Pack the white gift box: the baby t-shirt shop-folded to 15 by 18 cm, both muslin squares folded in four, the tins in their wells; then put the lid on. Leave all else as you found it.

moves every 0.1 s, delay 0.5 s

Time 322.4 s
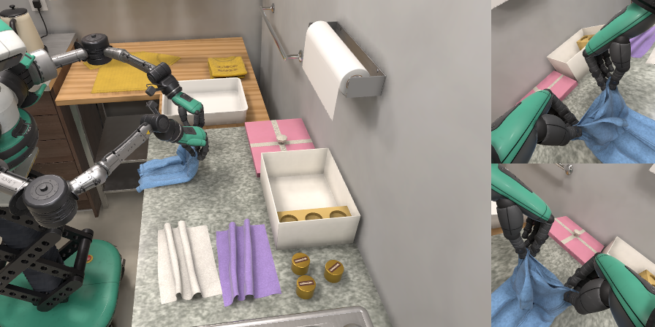C540 R461693494501598520590490543000t516536625i522551626m503550626r488546622l472549609e392658403 L456692522505598481404510527000t515461626i516446626m502448627r488453622l472451609e366649591

R473503495500499497500 L472504494500499498500e488499509
R473506494500499498500 L472507494500499497500t505450470
R474510494500499497500 L472510494500499496500m502515491
R474513494501499496500 L471513494500499497500
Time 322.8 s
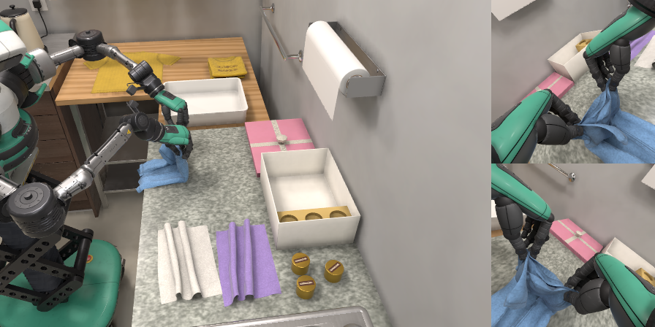C540 R450690491505598521589487544000t516536625i522551626m503550626r488546622l472549609e389656395 L444688519509598481404513525000t518461626i521446627m505448627r488453622l472451609e359648597

R475515495501500496500 L473515494500499496500
R476515495501500496500 L475516495500499495500
R478514495501500495500e488505488 L477516495500499495500t504453473i497528486m502514492
R481514496502500495500e489505490 L480515496500498495500t502460480i497524489m502512493
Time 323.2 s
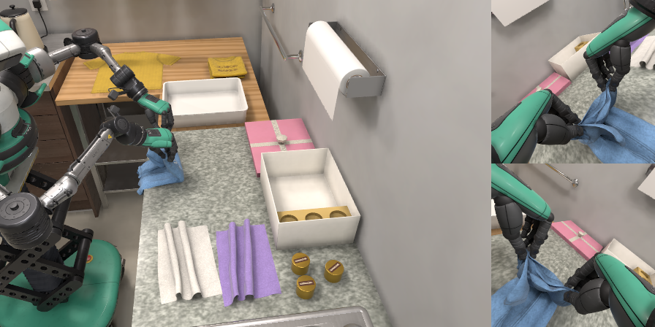C540 R438692489509597521587482545000t516536625i522551626m503550626r488546622l472549609e384657388 L432691517514597481404518523000t518461626i521446627m504450627r488453622l472451609e354648601

R483514496502501494500 L482514496500498493500t501467486i498520492m502510495
R485514496502501493500 L483514497500499492500t500473489i498518493m501509495
R486514497503501492500 L485514497500499491500e494511502
R487514498503502491500 L486515497500498491500
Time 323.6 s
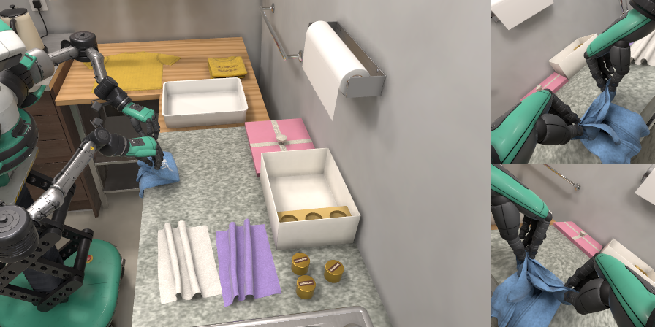C540 R428699486516596523586475545000t516536624i522551626m503550626r488546622l472549609e378661382 L421697514521596482405525521000t518461626i521446627m503450627r488453622l472451609e349652605

R489513498503502491500 L488514497499498491500t499471489
R491512498503502491500 L490513498499499490500
R493511498503501491500 L492512499500499490500
R493510498503501492500 L493511499500498491500t500468487i495517493m502509495
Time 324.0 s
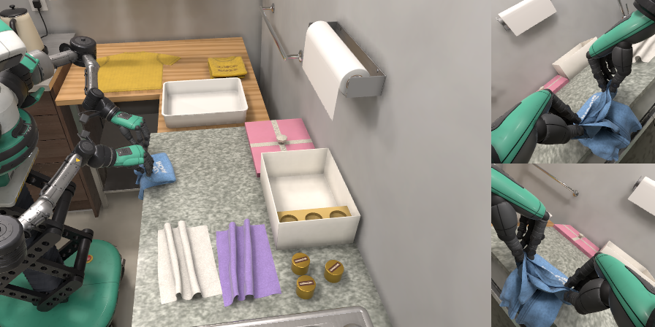C540 R421704485526593526583465543000t516537624i522551626m503550626r488546622l472549609e373664378 L414703513532593482408535519000t519462626i523446627m504449627r488453622l472451609e346658606

R495509499503501493500 L495509498499499493500t499471489i495516494m502509496
R496507499502501494500 L496507499499499494500
R498505500501501496500 L497505500
R499503500501501497500 L498503500500500497500
